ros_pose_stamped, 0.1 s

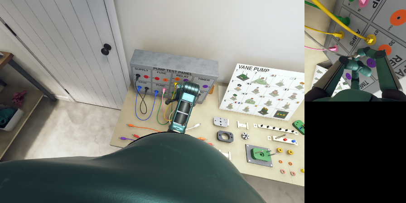R 592 -2 1026, 79 9 -60, 60 7 80, 20, tips 0 29 106, 12 7 149, -10 6 148. Base. Head 18 61. Camera 90 21 1713, 47 16 -87, 32 -95 0
pose: {position: {x: 0.5925, y: -0.0023, z: 1.0264}, orientation: {x: 0.594, y: 0.669, z: 0.334, w: 0.297}}
gripper: {position: 0.0201}
thumb: {thumb_x: 0.0000, thumb_y: 0.0294, thumb_z: 0.1057}
index: {index_x: 0.0124, index_y: 0.0072, index_z: 0.1491}
middle: {middle_x: -0.0099, middle_y: 0.0057, middle_z: 0.1480}
base: {forward: 0.0000, left: 0.0000, turn_left: 0.000}
head: {pan: 0.321, tilt: 1.057}

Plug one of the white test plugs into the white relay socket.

pose: {position: {x: 0.6036, y: -0.0008, z: 1.0265}, orientation: {x: 0.592, y: 0.668, z: 0.336, w: 0.302}}
gripper: {position: 0.0054}
thumb: {thumb_x: 0.0000, thumb_y: 0.0293, thumb_z: 0.1062}
index: {index_x: -0.0049, index_y: -0.0030, index_z: 0.1377}
middle: {middle_x: 0.0056, middle_y: -0.0034, middle_z: 0.1377}
base: {forward: 0.0001, left: 0.0000, turn_left: 0.000}
head: {pan: 0.319, tilt: 1.056}
